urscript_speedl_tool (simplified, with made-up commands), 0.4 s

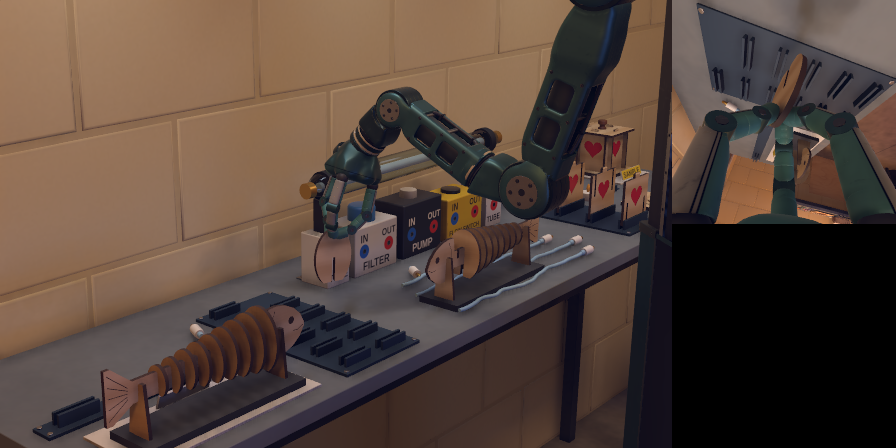R -2 552 1798, -28 94 -20, 59 0 -81, 1, tips 0 -13 152, 6 3 149, -5 3 150. Base. Camera 711, 0 29 96, 100 0 0

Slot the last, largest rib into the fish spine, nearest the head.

speedl(in_tool([0.093, 0.027, -0.083, 0.25, 0.00, 0.65]), a=5)
rq_move(192)
set_thumb([0.003, 0.003, -0.003])
set_index([0.000, 0.000, 0.000])
set_middle([-0.002, 0.000, 0.000])
set_base([0.000, 0.000, 0.000])
